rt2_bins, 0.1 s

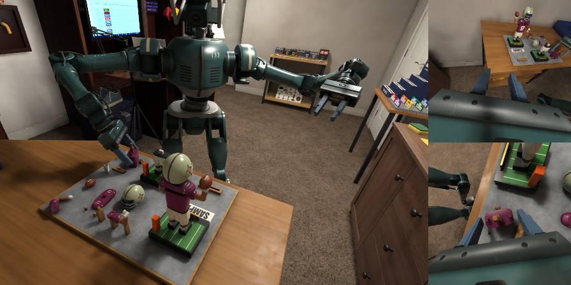R 422 -265 853, 4 50 -87, 100 -8 0, 74. L 534 347 1062, 51 -66 -54, -79 -61 -1, 40. Base. Camera 1091 -107 1306, -84 17 -51, 15 99 7

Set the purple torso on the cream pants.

0 128 129 127 128 128 128 82 128 128 128 128 128 128 163 128 128 128
